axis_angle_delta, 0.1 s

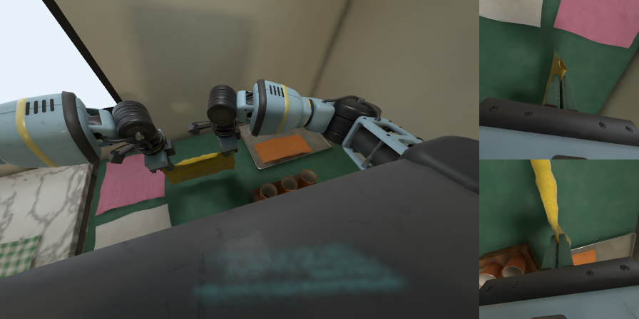R 460 -77 166, 10 0 -99, 99 3 10, 2. L 457 117 167, 11 0 -99, 99 2 11, 2. Base. Camera 114 -21 608, 56 -17 -81, -29 -96 0

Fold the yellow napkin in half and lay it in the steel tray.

right position: 3.1 0.1 0.5; rotation: -0.05 -1.00 0.00 2.1; gripper: 0.0
left position: 3.0 0.0 0.5; rotation: 0.03 -1.00 0.00 1.6; gripper: 0.2
base: 0.0 0.0 0.0
